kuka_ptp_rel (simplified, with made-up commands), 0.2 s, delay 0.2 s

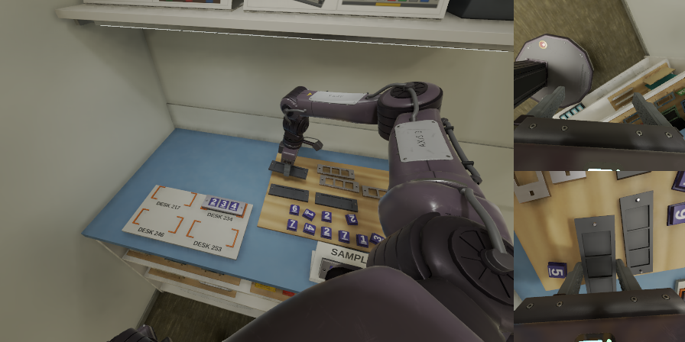R joints 97 58 -118 69 -70 11 67, 517 -472 66, 0 0 -100, -57 82 0, 51. L joints -33 8 -19 138 -39 -106 -27, 241 122 29, 7 9 -99, 99 7 7, 110. Torso joints 709. Base. Head -34 46. Camera 119 -47 642, 57 -39 -72, -57 -82 0

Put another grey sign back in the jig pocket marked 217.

R: PTP_REL {A1 0.05, A2 0.25, A3 0.00, A4 0.16, A5 0.05, A6 -0.03, A7 -0.09}
R: GRIP(41.6)
L: PTP_REL {A1 0.02, A2 0.19, A3 -0.28, A4 0.07, A5 -0.08, A6 -0.09, A7 0.41}
SET_base({forward 38.9, left 36.7, turn_left -3.73})
